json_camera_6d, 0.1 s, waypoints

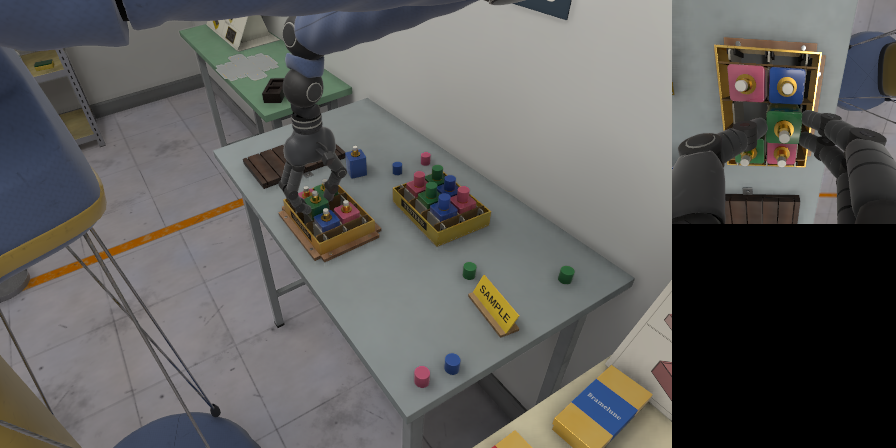R -46 -58 1100, 6 77 64, -87 35 -33, 40, tips 0 -32 176, 15 30 178, -15 30 178. Base. Camera 748, -8 -76 -65
{"arm": {"position": [-0.046, -0.058, 1.100], "rotation": [0.480, 0.540, -0.691, -0.875, 0.351, -0.334], "gripper": 0.040, "thumb": [0.000, -0.032, 0.176], "index": [0.015, 0.030, 0.178], "middle": [-0.015, 0.030, 0.178]}, "base": [0.000, 0.000, 0.000]}

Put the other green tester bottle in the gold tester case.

{"arm": {"position": [-0.045, -0.055, 1.102], "rotation": [0.477, 0.543, -0.691, -0.877, 0.349, -0.331], "gripper": 0.026, "thumb": [0.000, -0.018, 0.172], "index": [0.015, 0.021, 0.175], "middle": [-0.015, 0.019, 0.175]}, "base": [0.000, 0.000, 0.001]}
